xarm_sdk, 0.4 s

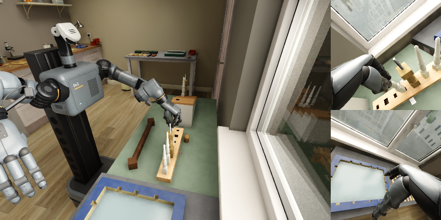R 472 -546 383, 0 0 -100, 91 -42 0, 96, tips 17 -13 122, 29 106 123, 6 107 125, -18 107 121. L 655 -6 199, -1 -1 -100, -100 -9 1, 4, tips 17 -34 123, 24 -51 125, 6 -57 124, -13 -40 61. Base. Camera 872 -682 703, -30 81 -50, 94 34 -2
right.set_servo_cartesian([471.6, -546.2, 382.6, 179.8, -0.2, 65.0])
right.set_gripper_position(850)
right.move_thumb(16.9, -12.8, 121.9)
right.move_index(29.1, 106.0, 123.5)
right.move_middle(5.6, 107.0, 124.6)
right.move_ring(-18.0, 106.9, 121.1)
left.set_servo_cartesian([655.2, -6.4, 198.5, 179.4, -0.4, -84.6])
left.set_gripper_position(34)
left.move_thumb(17.1, -33.8, 123.2)
left.move_index(23.8, -50.7, 124.9)
left.move_middle(5.6, -57.5, 124.4)
left.move_ring(-13.2, -40.4, 60.9)
base.move(0.0, 0.0, 0.0)

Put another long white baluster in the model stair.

right.set_servo_cartesian([471.3, -546.3, 382.7, 179.8, -0.2, 65.0])
right.move_thumb(16.8, -12.7, 121.9)
right.move_index(29.1, 105.9, 123.5)
right.move_ring(-18.0, 106.8, 121.1)
left.set_servo_cartesian([647.1, 40.5, 262.6, 179.4, -0.4, -84.6])
left.set_gripper_position(0)
left.move_thumb(18.1, -41.8, 120.9)
left.move_index(23.8, -51.1, 124.0)
left.move_middle(5.6, -53.8, 122.7)
left.move_ring(-13.2, -40.4, 57.9)
base.move(-0.1, 0.0, 0.0)
